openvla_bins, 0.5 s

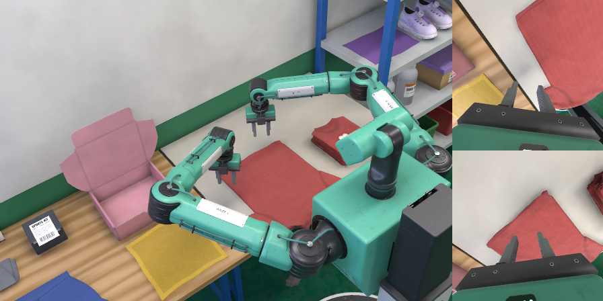R 140 -71 1977, 10 72 69, 99 -9 -4, 42. L 2 109 1824, 9 72 69, 99 2 -15, 41. Base. Camera 2243, -9 -72 -69

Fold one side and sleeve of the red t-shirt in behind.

66 170 119 123 87 90 97 157 168 105 125 105 105 96 128 128 128
